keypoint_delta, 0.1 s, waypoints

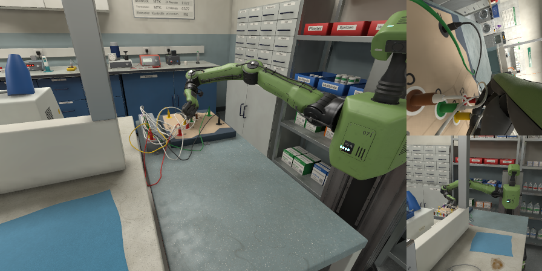R -89 352 870, -53 76 -37, 49 -8 -87, 0, tips 17 37 105, 19 54 108, 6 45 63, -10 43 56. Base. Camera 411, 0 45 89, 100 -1 0

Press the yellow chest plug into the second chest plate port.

R498501499501501501501501501t502510494i503490492m500500502r500500501 B500500500
